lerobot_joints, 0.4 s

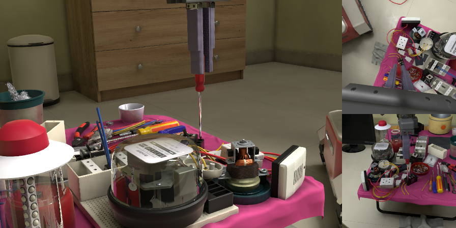R joints -35 89 49 0 43 -115, 592 395 179, -1 -1 -100, 51 86 -1, 15. Camera 461 1158 307, 24 -93 -27, -97 -24 -3
{"j1.pos": -34.7, "j2.pos": 89.3, "j3.pos": 48.7, "j4.pos": -0.2, "j5.pos": 42.5, "j6.pos": -114.8, "grip.pos": 12}

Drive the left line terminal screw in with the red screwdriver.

{"j1.pos": -34.2, "j2.pos": 89.0, "j3.pos": 49.4, "j4.pos": 0.1, "j5.pos": 42.3, "j6.pos": -160.2, "grip.pos": 5}
